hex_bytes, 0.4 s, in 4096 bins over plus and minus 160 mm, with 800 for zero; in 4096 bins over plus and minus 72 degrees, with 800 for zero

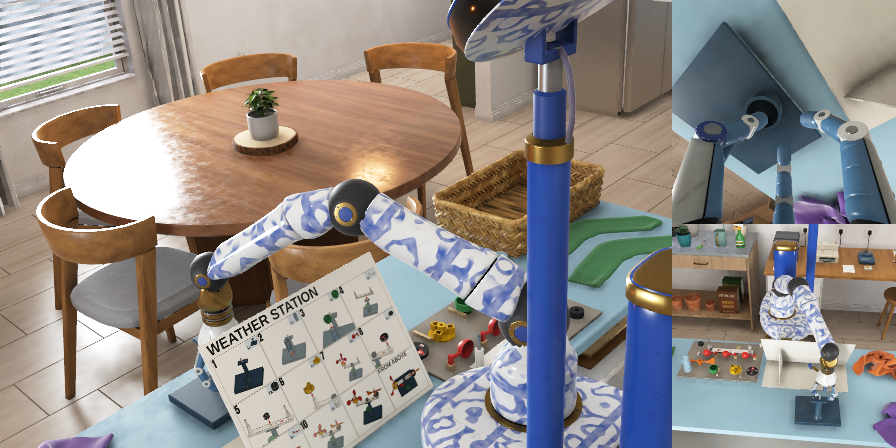R -305 984 1361, 0 100 0, -40 0 -91, 44, tips 0 -30 146, 26 15 147, -26 15 147. Base. Camera 1048, -4 43 90, 100 10 0

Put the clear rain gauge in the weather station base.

8087FC85D800800800B14800800800800800800800800800800800800
